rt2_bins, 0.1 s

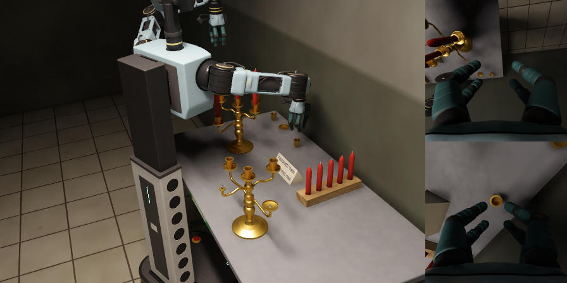R 546 -201 868, -2 0 -100, 97 23 -2, 27, tips 19 -22 131, 19 21 131, -19 21 131, -19 -21 131. L 463 220 1210, 0 0 -100, 47 88 0, 50, tips 19 33 131, 19 -33 131, -19 -33 131, -19 33 131. Base. Camera -878 -1305 1828, 55 67 -50, 74 -67 -7

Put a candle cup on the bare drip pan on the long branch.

0 128 128 127 128 128 128 193 128 128 128 128 128 128 128 128 128 128 128 128 128 128 128 128 128 128 140 128 128 128 128 128 128 128 128 128 128 128 128 128 128 128
